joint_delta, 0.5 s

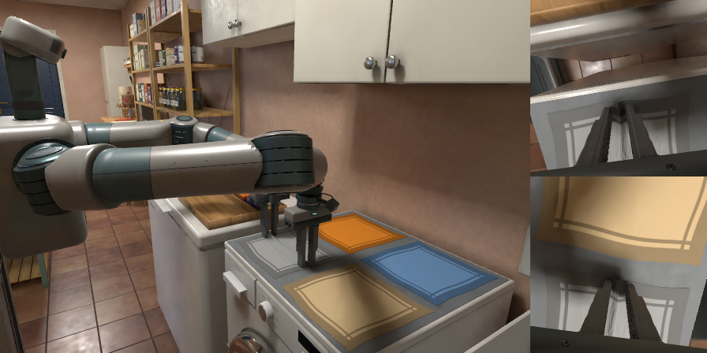R joints 102 47 -116 95 -83 72 -39, 635 -330 15, 0 0 -100, -99 10 0, 24. L joints 92 -4 -104 64 -82 79 151, 659 -117 15, 0 1 -100, 99 -11 0, 23. Torso joints 661. Base. Camera 41 -971 505, 55 79 -27, 82 -57 0

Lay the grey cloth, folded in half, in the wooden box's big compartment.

R497501500499499497498493 L498499499498499499499493 B500500500
